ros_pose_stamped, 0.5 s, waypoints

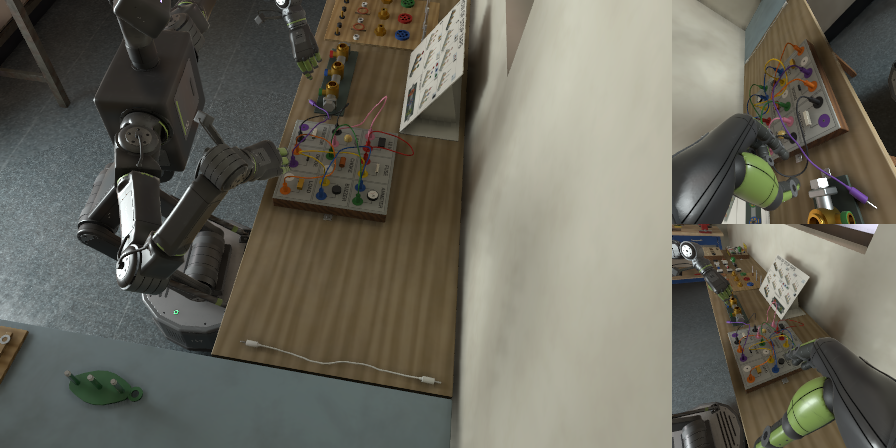R 322 -279 378, -31 38 -87, 77 64 1, 96, tips 15 -12 123, 21 106 124, 4 106 125, -13 107 122, -28 104 102. L 384 298 176, 31 8 -95, -19 98 2, 14, tips 15 -26 124, 15 -67 126, 6 -44 74, -10 -40 66, -21 -39 60. Base. Camera 531 -1047 1247, -2 59 -81, 100 7 2
right_pose: {position: {x: 0.3218, y: -0.2793, z: 0.3778}, orientation: {x: -0.410, y: -0.875, z: -0.112, w: 0.231}}
right_gripper: {position: 0.0960}
right_thumb: {thumb_x: 0.0150, thumb_y: -0.0121, thumb_z: 0.1231}
right_index: {index_x: 0.0211, index_y: 0.1057, index_z: 0.1242}
right_middle: {middle_x: 0.0040, middle_y: 0.1063, middle_z: 0.1253}
right_ring: {ring_x: -0.0125, ring_y: 0.1067, ring_z: 0.1216}
right_little: {little_x: -0.0281, little_y: 0.1044, little_z: 0.1022}
left_pose: {position: {x: 0.3838, y: 0.2982, z: 0.1764}, orientation: {x: -0.091, y: 0.983, z: 0.025, w: 0.158}}
left_gripper: {position: 0.0138}
left_thumb: {thumb_x: 0.0147, thumb_y: -0.0265, thumb_z: 0.1241}
left_index: {index_x: 0.0149, index_y: -0.0668, index_z: 0.1257}
left_middle: {middle_x: 0.0061, middle_y: -0.0438, middle_z: 0.0741}
left_ring: {ring_x: -0.0099, ring_y: -0.0404, ring_z: 0.0659}
left_little: {little_x: -0.0214, little_y: -0.0391, little_z: 0.0595}
base: {forward: 0.0000, left: 0.0000, turn_left: 0.000}

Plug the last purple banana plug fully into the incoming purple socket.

right_pose: {position: {x: 0.3228, y: -0.2788, z: 0.3777}, orientation: {x: -0.410, y: -0.875, z: -0.111, w: 0.230}}
right_thumb: {thumb_x: 0.0149, thumb_y: -0.0120, thumb_z: 0.1231}
right_index: {index_x: 0.0211, index_y: 0.1056, index_z: 0.1243}
left_pose: {position: {x: 0.3758, y: 0.3167, z: 0.1594}, orientation: {x: 0.035, y: 0.998, z: 0.033, w: 0.034}}
left_gripper: {position: 0.0000}
left_thumb: {thumb_x: 0.0162, thumb_y: -0.0357, thumb_z: 0.1219}
left_index: {index_x: 0.0162, index_y: -0.0584, index_z: 0.1229}
left_middle: {middle_x: 0.0062, middle_y: -0.0438, middle_z: 0.0728}
left_ring: {ring_x: -0.0099, ring_y: -0.0404, ring_z: 0.0643}
left_little: {little_x: -0.0210, little_y: -0.0391, little_z: 0.0578}
base: {forward: -0.0001, left: 0.0000, turn_left: 0.000}
